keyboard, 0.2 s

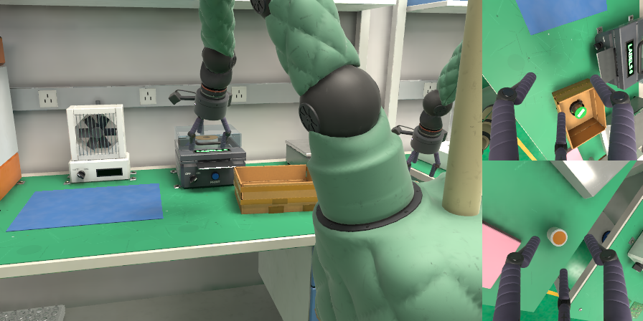R 556 374 1290, 4 91 42, 9 -42 90, 73. L -97 245 1111, -19 91 37, -34 -41 84, 86. Camera 463, 0 26 97, 100 0 0

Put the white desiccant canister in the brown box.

R> a2 f17 w6
